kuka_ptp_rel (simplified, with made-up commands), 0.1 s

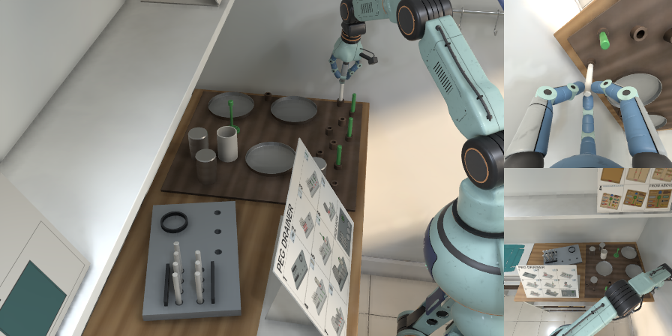R joints 59 50 65 5 52 -91, 345 -590 119, 9 -15 -98, 87 48 0, 13, tips 0 -14 146, 12 7 146, -13 7 145. Torso joints 310. Base. Camera 328 1128 1148, 14 -76 -64, -99 -17 -2

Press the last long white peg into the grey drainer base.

PTP_REL {A1 -0.01, A2 0.18, A3 -0.14, A4 0.00, A5 -0.03, A6 0.00}
GRIP(0.0)
SET_middle({middle_x -1.0, middle_y 1.4, middle_z -0.2})
